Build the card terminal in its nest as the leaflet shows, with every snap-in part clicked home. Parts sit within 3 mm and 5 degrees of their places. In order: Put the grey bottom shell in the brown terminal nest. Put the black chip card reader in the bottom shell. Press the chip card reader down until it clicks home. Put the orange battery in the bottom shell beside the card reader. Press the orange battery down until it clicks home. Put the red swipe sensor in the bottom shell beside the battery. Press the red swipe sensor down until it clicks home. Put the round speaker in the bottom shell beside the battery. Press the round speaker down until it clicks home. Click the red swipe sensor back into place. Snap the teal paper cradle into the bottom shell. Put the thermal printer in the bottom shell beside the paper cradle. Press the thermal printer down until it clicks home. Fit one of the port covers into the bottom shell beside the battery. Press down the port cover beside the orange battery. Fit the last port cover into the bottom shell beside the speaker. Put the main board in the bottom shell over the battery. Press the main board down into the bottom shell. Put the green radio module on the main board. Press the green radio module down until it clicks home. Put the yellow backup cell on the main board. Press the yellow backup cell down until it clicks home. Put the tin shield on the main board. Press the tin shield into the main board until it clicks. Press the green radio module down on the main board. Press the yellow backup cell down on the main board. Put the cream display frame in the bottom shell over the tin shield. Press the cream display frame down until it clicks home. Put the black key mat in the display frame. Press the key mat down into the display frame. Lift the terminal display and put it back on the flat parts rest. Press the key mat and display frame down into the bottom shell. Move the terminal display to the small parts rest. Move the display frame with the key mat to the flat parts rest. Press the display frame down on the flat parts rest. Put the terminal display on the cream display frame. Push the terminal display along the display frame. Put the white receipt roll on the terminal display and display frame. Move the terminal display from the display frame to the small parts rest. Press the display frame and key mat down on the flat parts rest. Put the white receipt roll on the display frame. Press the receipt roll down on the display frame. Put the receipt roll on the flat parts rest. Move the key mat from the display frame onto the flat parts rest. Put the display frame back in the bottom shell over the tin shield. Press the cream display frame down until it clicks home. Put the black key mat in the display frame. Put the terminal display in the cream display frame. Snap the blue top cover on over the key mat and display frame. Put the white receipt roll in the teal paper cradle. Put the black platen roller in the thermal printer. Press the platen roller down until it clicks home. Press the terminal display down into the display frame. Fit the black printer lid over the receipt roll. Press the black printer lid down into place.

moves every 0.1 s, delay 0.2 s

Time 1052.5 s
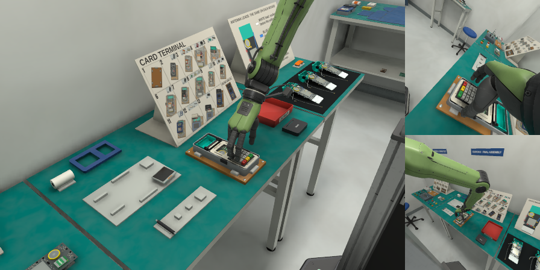C535 R533639434501600497441499420078t515500625i524593626m506593625r490540566e572528478

hold
hold
hold
hold
hold
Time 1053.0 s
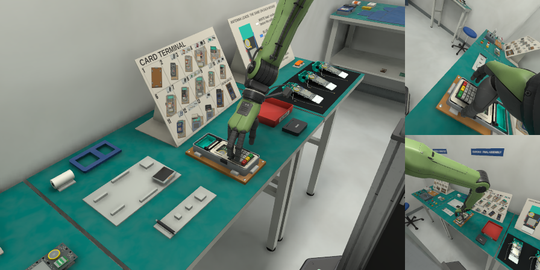C535 R533639434501600497441499420078t515500625i524593626m506593625r490540566e572528478

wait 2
R505502497500501501500
R510504494500502501500
R509503495500502500500
hold
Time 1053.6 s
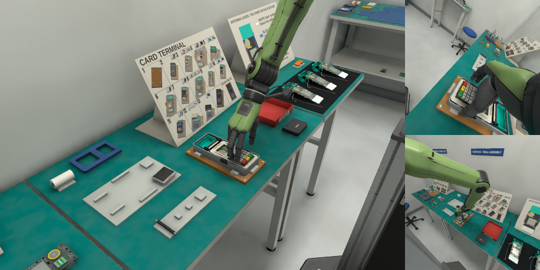C535 R533639433501600497440498420078t515500625i524593626m506593625r490540566e573529478

R500500499
hold
hold
hold
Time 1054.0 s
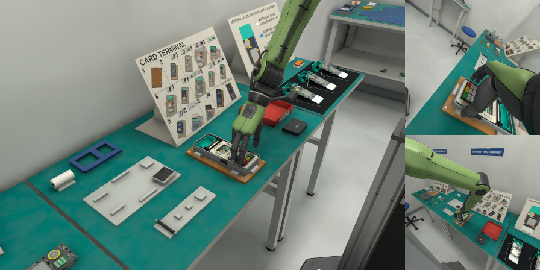C535 R536640432501600497439498421078t515500625i524593626m506593625r490540566e575530478

R500501500
R500503500e499504500
R500505500
hold
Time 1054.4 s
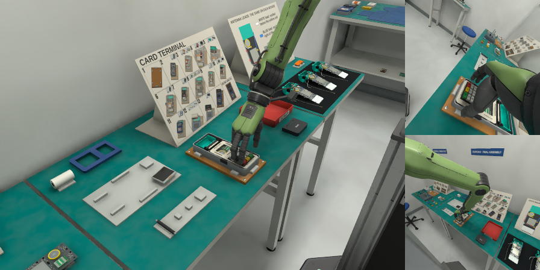C535 R535640432500600497439498421078t515500625i524593626m506593625r490540566e576530478

hold
hold
hold
R500502499e498501501
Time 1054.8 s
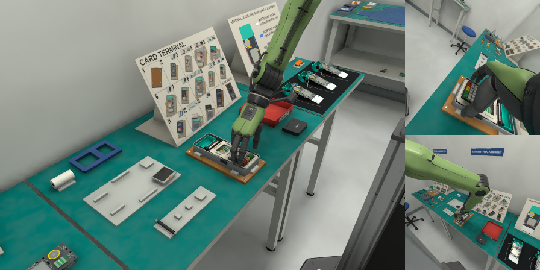C535 R535641432500600497439498421078t515500625i524593626m506593625r490540566e576531478

R500503499
R500503500
R500501500
hold
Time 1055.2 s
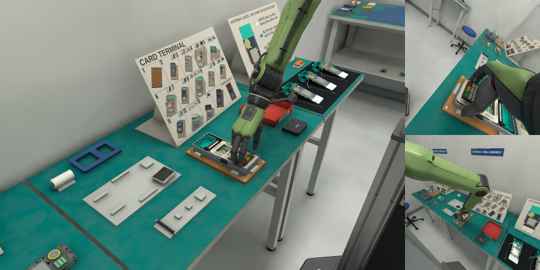C535 R535642432501600497439498421078t515500625i524593626m506593625r490540566e575532478

hold
R500501500
Re498501501
R500502500
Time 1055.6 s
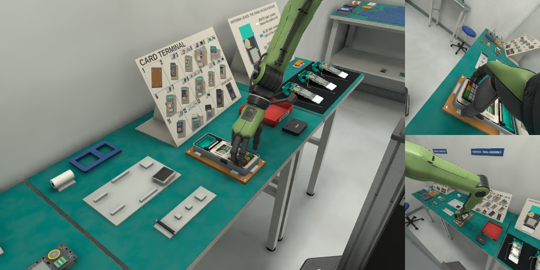C535 R535642432500600497439498421078t515500625i524593626m506593625r490540566e576532478

hold
hold
hold
hold
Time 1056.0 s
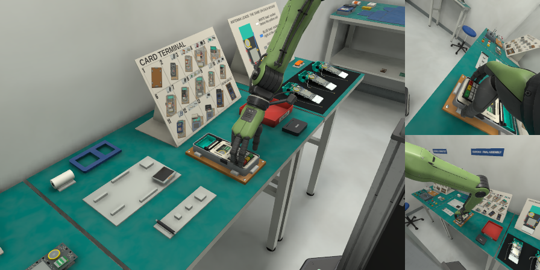C535 R535643432500600497439498421078t515500625i524593626m506593625r490540566e576533478

R502500501
R503500501
R503500501
R502500502500500499500
R502500502
R501500502
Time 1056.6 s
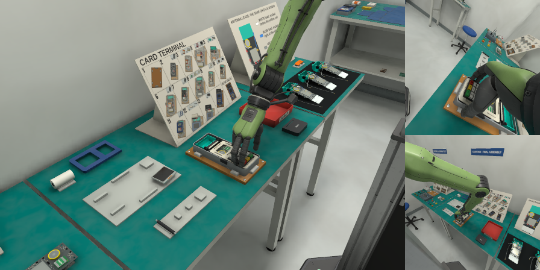C535 R536643432501600497439498421078t515500625i524593626m506595625r490540566e576533478

R501500501
R501500502
R501500502m500499500
R502500503i499499500m500498500
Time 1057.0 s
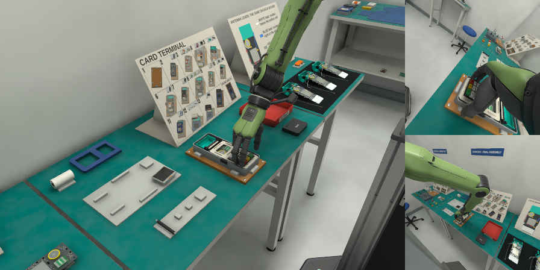C535 R536643433501600497439499421079t515500625i524594625m506594625r490540566e576532478

R502500503500499499500i499498500
R502500503
R502500502m500496501
R502500502i500496501
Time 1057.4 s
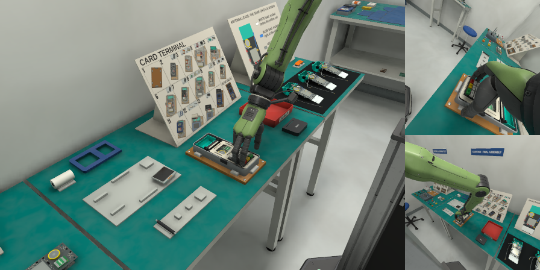C535 R537643433502600497439499421080t515500625i524595625m506595625r490540566e576532479

R502500503
R502501503i500494500m501494500
R503501504
R503501505501500499500i500493501m500493500
Ri500493501m500493500
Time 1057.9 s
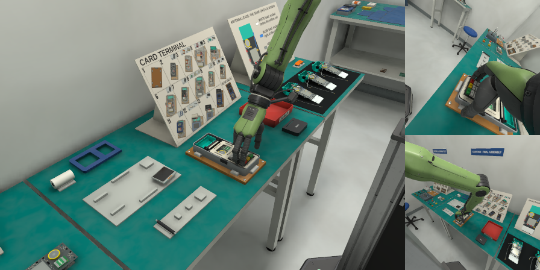C535 R537643434502600497440499420081t515500625i524596625m507596626r490540566e576532479

R504500505i500492501m500492500
Ri499491501m500491500
R504501506i499490501m500490500
hold
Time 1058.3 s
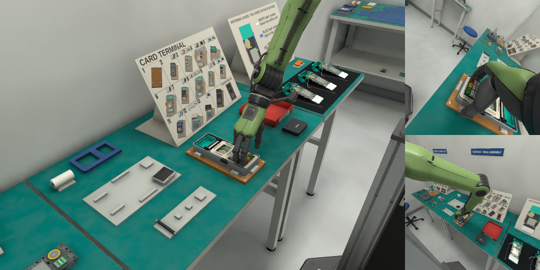C535 R537642434502600497440499420081t515500625i524597625m507597625r490540566e576532479

R505501507501500499500i500489501m500489500
Ri500488502m500488500
hold
R503501505i500487501m500487499
R502501504i500486501
R501501502501500500500m500487500
R500501501i499488501m500488500
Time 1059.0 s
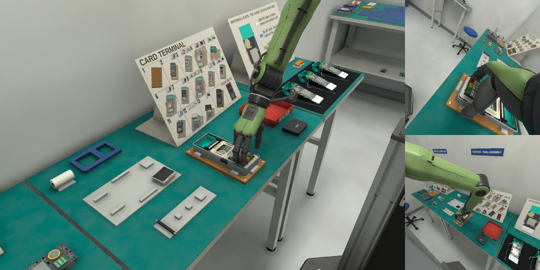C535 R537643434502600496440499420080t515500625i524596625m506596625r490540566e576532479

R500500501501501501500
R500500500
R499500499501501501500
R498500498i500494500m499494500
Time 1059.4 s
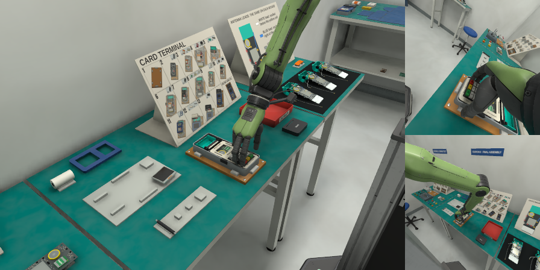C535 R536643433502600497440499420075t515500625i524591626m507591625r490540566e575532479

R498500498500500501500i500496500m499496500
R498500498500500501500i500498500m500498500
Ri499500500m500501500
Ri500502500m500502500
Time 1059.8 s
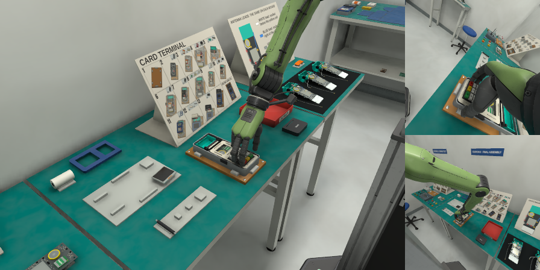C535 R535643432501600497439498421071t515500625i524586626m506586625r490540566e575533478

Ri500504500m500505500
Ri500506500m500506500
Ri500506500m500505500
Ri500506499m500505500
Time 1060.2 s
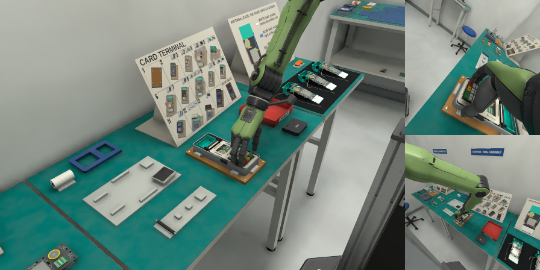C535 R535643431501600497439498421072t515500625i523587626m506588625r490540566e575533478

Ri501506499m500505500
hold
Ri500501500m501506500
Ri500499500
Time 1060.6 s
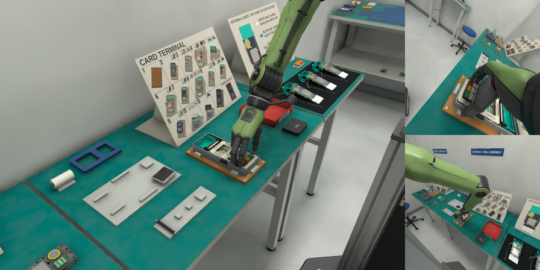C535 R535643432500600497439498421076t515500625i524593625m506590625r490540566e575533478

Rm501508501
Ri500499500m500508501
R499499497m500509501
R498499495500500501500m500510501
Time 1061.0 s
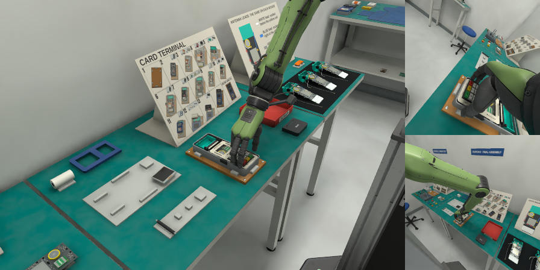C535 R535643431500600497439498421076t515500625i524594625m506590625r490540566e575533478

R497499495
R496499495500501501500m501513501
R497499496m501516500
Rm500519500
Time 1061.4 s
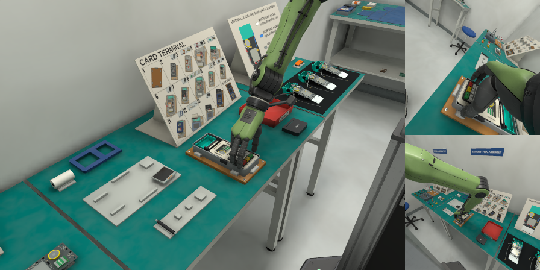C535 R534643431499600497439497421075t515500625i524593625m506587625r490540566e575534478

Rm500503500
Rt501503500m499493500
Rm500491500
R501495500t500503500e502496499
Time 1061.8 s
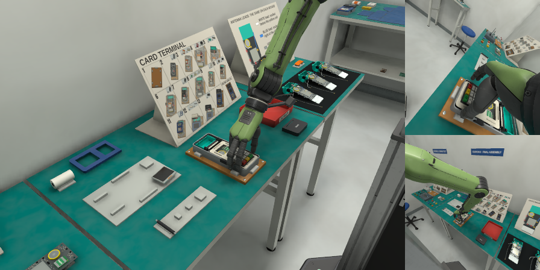C535 R533643429499600497438497421085t515498624i524593625m507602625r490540566e575534478

R500490499t500502500m500498500e502491499
R500487500t500501500e501487500
R501490500t500499500
hold
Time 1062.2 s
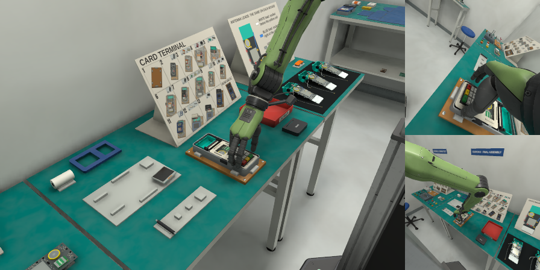C535 R534641429499600497438497421077t515501624i524593625m507594625r490540566e575532477

R500499500
hold
hold
hold
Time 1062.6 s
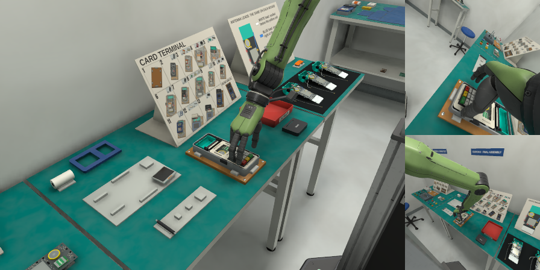C535 R534638430499600497438497421078t515500624i524593625m506594625r490540566e575530477

hold
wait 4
R504502504500499499500
R508504508
R506503507
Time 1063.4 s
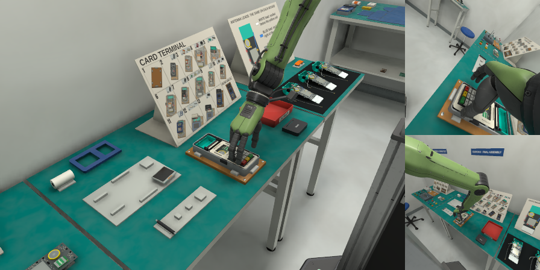C535 R534638430499600497438497421078t515500624i524593625m506594625r490540566e576530477

R503500503
hold
hold
hold
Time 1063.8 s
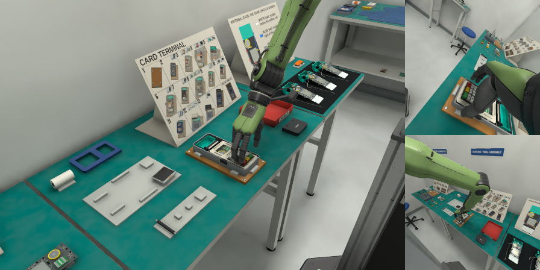C535 R536639432500600497439498421078t515500624i524593625m506594625r490540566e576530478

R500500500
R500501500
R500503500
R500504500
R500504500e500504500
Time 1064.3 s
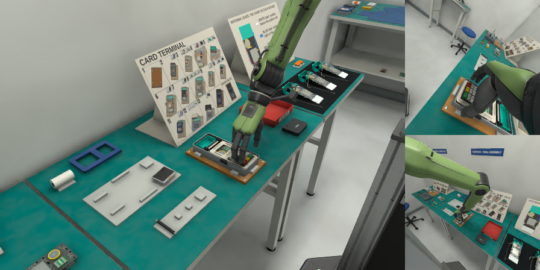C535 R536640432500600497439498421078t515500624i524593625m506594625r490540566e576530478

R500504499
R500504499
R500502500
R500501500
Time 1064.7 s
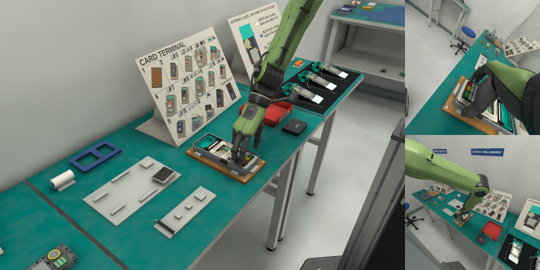C535 R536641432499600497439497421078t515500624i524593625m506594625r490540566e577532478

R500500500
hold
hold
hold
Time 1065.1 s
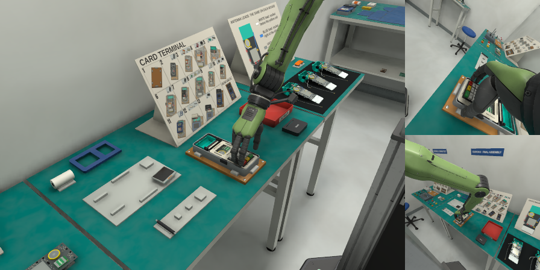C535 R536642432500600497439497421078t515500624i524593625m506594625r490540566e577532478

hold
R501500501
R502500501
R502500502
R502500502
hold
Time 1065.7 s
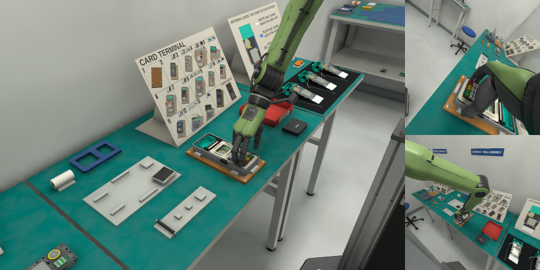C535 R536642432500600497439497421078t515500624i524593625m506594625r490540566e577532478

R502500502500499500500
R502499502
R502500502500500499500
R502500502
